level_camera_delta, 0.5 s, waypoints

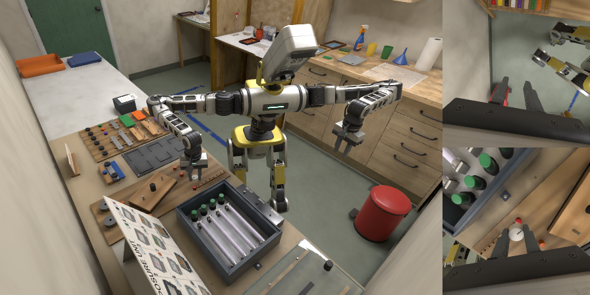R -105 800 763, 0 100 0, -99 0 -15, 28. L 512 686 810, 0 100 0, -52 0 85, 32. Base. Camera 888, 1 64 77, 100 -1 0

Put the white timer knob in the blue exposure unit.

R669455412500500500472 L500500500 B500500500
